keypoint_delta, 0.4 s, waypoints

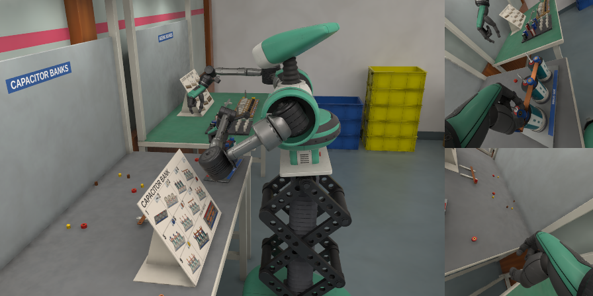R -155 561 2038, -1 100 0, -85 -1 -52, 16, tips 15 25 124, 15 69 125, 6 44 74, -10 40 66, -21 39 59. L -21 643 1672, 1 100 1, 42 0 -91, 4, tips 8 -33 125, 22 -60 126, 6 -45 69, -10 -42 62, -22 -41 56. Base. Camera 784, -1 36 93, 100 3 0

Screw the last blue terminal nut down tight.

R500500500503500502495500497t500500500i500500500m500500500r500500499l500500500 L499500500499501504502501496t492498500i507502500m500500499r500500500l500500500 B500500500
